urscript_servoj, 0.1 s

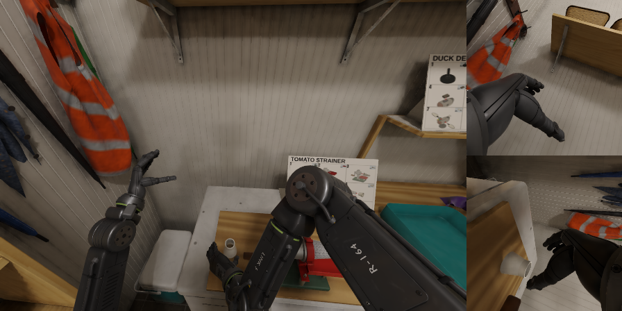R joints 94 -9 -147 119 -1 -80 75, 402 53 103, 80 -14 -59, 18 98 0, 70, tips 12 -2 105, 18 81 105, 3 81 106, -11 81 102, -23 82 89. L joints -1 14 13 133 34 -25 51, 509 244 400, 77 -63 0, -53 -65 -55, 81, tips 13 10 103, 18 -89 104, 3 -90 105, -11 -90 102, -24 -88 86. Torso joints 843. Base. Camera 142 8 684, 84 6 -55, 7 -100 0
servoj([1.6424, -0.1558, -2.5583, 2.0813, -0.0170, -1.3975, 1.3163]) # right
rq_move(35) # right
set_thumb([0.012, -0.002, 0.105]) # right
set_index([0.018, 0.081, 0.105]) # right
set_middle([0.003, 0.081, 0.106]) # right
set_ring([-0.011, 0.081, 0.102]) # right
set_little([-0.023, 0.082, 0.089]) # right
servoj([-0.0159, 0.2421, 0.2227, 2.3226, 0.6005, -0.4311, 0.8815]) # left
rq_move(0) # left
set_thumb([0.013, 0.010, 0.103]) # left
set_index([0.018, -0.089, 0.104]) # left
set_middle([0.003, -0.090, 0.105]) # left
set_ring([-0.011, -0.090, 0.102]) # left
set_little([-0.024, -0.088, 0.086]) # left
set_torso([0.843])
set_base([0.000, 0.000, 0.0000])

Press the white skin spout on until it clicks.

servoj([1.6432, -0.1537, -2.5596, 2.0822, -0.0187, -1.3968, 1.3170]) # right
set_index([0.018, 0.080, 0.105]) # right
set_little([-0.023, 0.081, 0.089]) # right
set_base([0.000, 0.000, -0.0001])
